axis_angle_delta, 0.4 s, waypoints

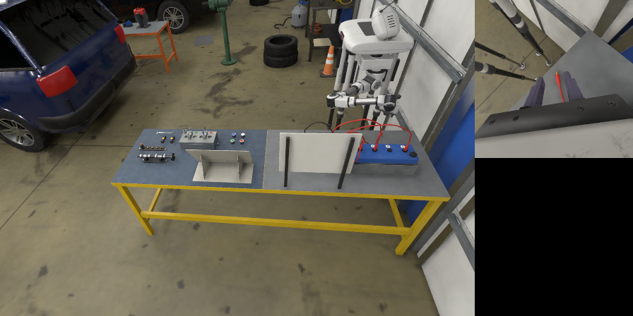R 493 77 207, -48 32 -82, 57 82 -1, 38. Base. Camera 2123 -694 1356, -70 -15 -69, -12 99 -10

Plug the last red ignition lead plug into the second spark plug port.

position: 0.2 0.0 -0.1; rotation: -0.18 0.93 -0.31 0.1
base: -1.0 -0.2 0.0
